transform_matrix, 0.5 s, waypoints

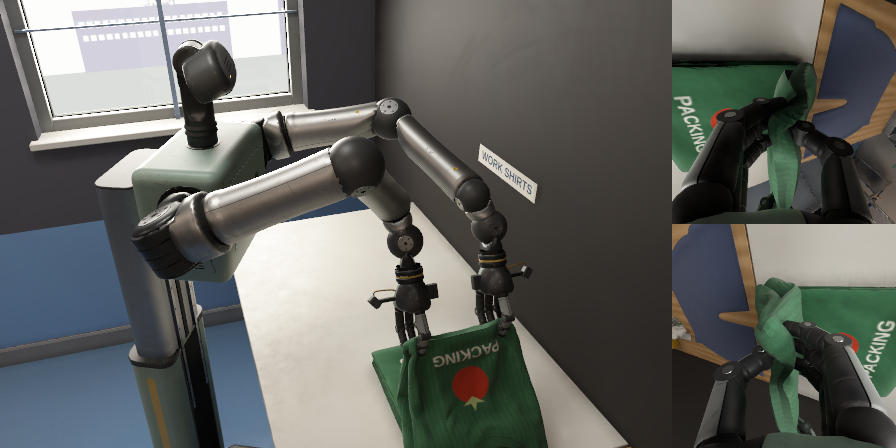R 516 -81 1030, 18 -37 -91, -40 82 -42, 6, tips 0 -11 143, 23 7 145, 0 13 147, -23 7 145. L 691 5 1028, 17 -37 -91, 39 -83 41, 7, tips 0 9 143, 23 -6 144, 0 -15 147, -23 -8 145. Base. Camera 515 -1035 1874, -16 86 -49, 99 16 -2
right matrix: -0.899 -0.398 0.181 0.516 -0.437 0.818 -0.375 -0.081 0.001 -0.416 -0.909 1.030; gripper: 0.006; thumb: 0.000 -0.011 0.143; index: 0.023 0.007 0.145; middle: 0.000 0.013 0.147; ring: -0.023 0.007 0.145
left matrix: 0.906 0.389 0.168 0.691 0.424 -0.825 -0.373 0.005 -0.006 0.409 -0.912 1.028; gripper: 0.007; thumb: 0.000 0.009 0.143; index: 0.023 -0.006 0.144; middle: 0.000 -0.015 0.147; ring: -0.023 -0.008 0.145
base: 0.000 0.000 0.000

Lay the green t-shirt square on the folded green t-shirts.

right matrix: -0.899 -0.399 0.182 0.513 -0.438 0.818 -0.373 -0.077 0.000 -0.415 -0.910 1.026; gripper: 0.000; thumb: 0.000 0.008 0.133; index: 0.023 0.000 0.142; middle: 0.000 -0.001 0.141; ring: -0.023 0.000 0.142
left matrix: 0.906 0.389 0.167 0.688 0.424 -0.826 -0.373 0.009 -0.007 0.408 -0.913 1.024; gripper: 0.000; thumb: 0.000 -0.008 0.133; index: 0.023 0.000 0.142; middle: 0.000 0.000 0.142; ring: -0.023 0.000 0.141
